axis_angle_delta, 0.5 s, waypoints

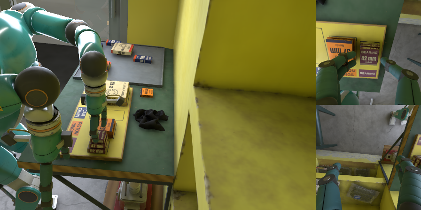R 340 -523 164, 0 0 -100, 0 100 0, 126, tips 0 -75 146, 12 74 147, -12 74 147. L 410 -267 83, 1 0 -100, -11 -99 0, 57, tips 0 38 145, 12 -37 146, -12 -37 146. Base. Camera 480 -931 654, 14 81 -57, 99 -11 9

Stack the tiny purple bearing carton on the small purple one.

right position: 0.0 0.0 0.0; index: 0.0 0.0 0.0; middle: 0.0 0.0 0.0
left position: -0.8 8.7 2.9; rotation: -0.01 0.02 1.00 13.6; gripper: 5.8; index: 0.0 0.0 0.0; middle: 0.0 0.0 0.0
base: 0.0 0.0 0.0
